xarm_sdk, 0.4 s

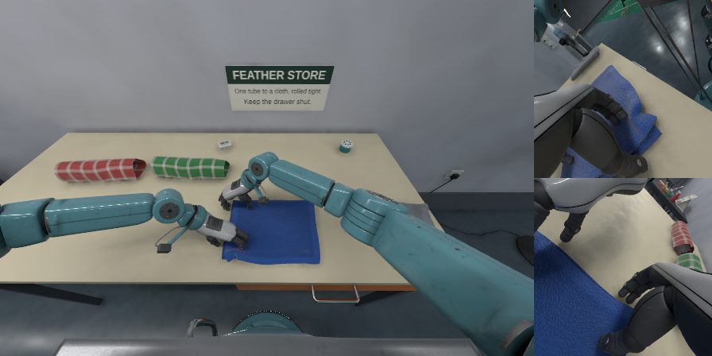R 485 104 823, 0 -5 -100, 5 100 -5, 62, tips 15 8 125, 21 85 126, 4 85 125. L 350 117 823, 0 -7 -100, 6 100 -7, 61, tips 15 -9 125, 21 -85 125, 4 -85 125. Base. Head 0 49. Camera 142 0 1371, 66 0 -75, 0 -100 0
right.set_servo_cartesian([484.9, 103.8, 822.5, -177.2, 0.2, 176.9])
right.set_gripper_position(546)
right.move_thumb(14.8, 8.4, 124.6)
right.move_index(21.3, 84.9, 125.5)
right.move_middle(3.8, 85.2, 125.1)
left.set_servo_cartesian([350.5, 117.2, 823.1, -176.2, 0.1, 176.8])
left.set_gripper_position(541)
left.move_thumb(14.6, -8.9, 124.5)
left.move_index(21.3, -85.1, 125.3)
left.move_middle(3.6, -85.0, 125.3)
base.move(0.0, 0.0, 0.0)
head.move(0.1, 48.8)

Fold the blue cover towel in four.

right.set_servo_cartesian([484.8, 103.8, 820.4, -177.2, 0.2, 176.8])
right.set_gripper_position(551)
right.move_thumb(14.9, 8.7, 124.6)
right.move_index(20.6, 84.9, 125.5)
right.move_middle(3.8, 84.7, 125.2)
left.set_servo_cartesian([350.4, 117.1, 821.0, -176.2, 0.1, 176.8])
left.set_gripper_position(542)
left.move_thumb(14.6, -8.6, 124.5)
left.move_index(21.3, -85.3, 125.3)
left.move_middle(3.7, -85.2, 125.3)
base.move(-0.2, -0.1, 0.0)
